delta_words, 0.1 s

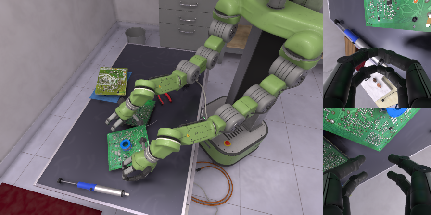R -223 727 515, -60 80 -5, -47 -39 -79, 40, tips 19 -28 147, 18 28 147, -18 28 147, -18 -28 147. L -141 743 283, -62 77 -15, 76 64 13, 0, tips 18 6 142, 18 -4 143, -18 -5 143, -18 5 142. Camera 818, -1 77 64, 100 2 0

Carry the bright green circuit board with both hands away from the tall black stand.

R left 8 down 2 away 7 tipnear 2 cw 5 tipright 2 open 1t500500500i500500500m500500500r500500500 L left 12 down 7 away 11 tipaway 0t500493496i500513492m500513493r500488493
